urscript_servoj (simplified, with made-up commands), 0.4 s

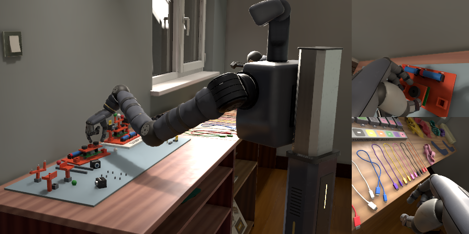R joints 64 66 -45 93 47 -92 49, 572 -499 210, -4 -8 -100, 81 -59 1, 13, tips 15 27 124, 15 66 126, 7 44 74, -10 40 66, -22 39 60. L joints 54 15 -21 65 -8 -100 65, 688 334 83, 0 -1 -100, -45 -89 1, 18, tips 15 -24 125, 15 -70 126, 7 -43 72, -10 -40 65, -22 -40 58. Torso joints 609. Base. Camera -815 1218 551, 73 -65 -21, -66 -75 2
right: servoj([1.1184, 1.1513, -0.7903, 1.6261, 0.8134, -1.5998, 0.8498])
right: rq_move(222)
right: set_thumb([0.015, 0.027, 0.124])
right: set_index([0.015, 0.066, 0.126])
right: set_middle([0.007, 0.044, 0.074])
right: set_ring([-0.010, 0.040, 0.066])
right: set_little([-0.022, 0.039, 0.060])
left: servoj([0.9372, 0.2619, -0.3609, 1.1308, -0.1423, -1.7434, 1.1391])
left: rq_move(207)
left: set_thumb([0.015, -0.024, 0.125])
left: set_index([0.015, -0.070, 0.126])
left: set_middle([0.007, -0.043, 0.072])
left: set_ring([-0.010, -0.040, 0.065])
left: set_little([-0.022, -0.040, 0.058])
set_torso([0.609])
set_base([0.000, 0.000, 0.0000])

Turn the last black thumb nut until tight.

right: servoj([1.1179, 1.1513, -0.7902, 1.6241, 0.8143, -1.5985, 0.8486])
right: rq_move(223)
right: set_middle([0.006, 0.044, 0.074])
right: set_little([-0.021, 0.039, 0.060])
left: servoj([0.9341, 0.2542, -0.3648, 1.1116, -0.1581, -1.7436, 1.1632])
left: rq_move(206)
left: set_middle([0.006, -0.043, 0.074])
left: set_ring([-0.010, -0.040, 0.066])
left: set_little([-0.021, -0.039, 0.059])
set_base([0.000, 0.000, 0.0004])
